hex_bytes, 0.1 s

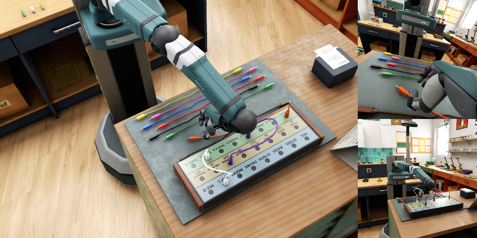R -1 1094 727, -45 89 -8, -18 0 98, 13, tips 17 27 106, 17 66 108, 6 44 74. Base. Camera 1147, -6 81 58, 100 7 0

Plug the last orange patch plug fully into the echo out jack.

8147EB8927FA7EE81DDD5800800800800800800800800800800800800
